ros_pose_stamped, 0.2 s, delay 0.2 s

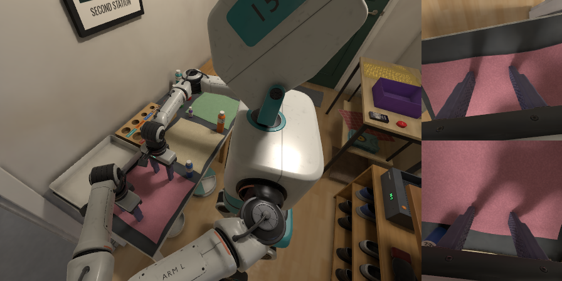R 399 24 16, 0 0 -100, 97 -24 0, 63. L 444 209 16, 0 0 -100, 97 -24 0, 63. Base. Camera 132 396 728, 13 -65 -75, -97 -25 5
right_pose: {position: {x: 0.3986, y: 0.0244, z: 0.0158}, orientation: {x: 0.787, y: 0.617, z: 0.000, w: 0.000}}
right_gripper: {position: 0.0630}
left_pose: {position: {x: 0.4436, y: 0.2088, z: 0.0158}, orientation: {x: 0.787, y: 0.617, z: -0.001, w: 0.000}}
left_gripper: {position: 0.0631}
base: {forward: 0.0000, left: 0.0000, turn_left: 0.000}

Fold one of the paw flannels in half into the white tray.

right_pose: {position: {x: 0.3987, y: 0.0244, z: 0.0137}, orientation: {x: 0.784, y: 0.621, z: 0.000, w: 0.000}}
right_gripper: {position: 0.0530}
left_pose: {position: {x: 0.4436, y: 0.2088, z: 0.0137}, orientation: {x: 0.787, y: 0.617, z: -0.002, w: 0.000}}
left_gripper: {position: 0.0531}
base: {forward: -0.0001, left: 0.0000, turn_left: 0.000}
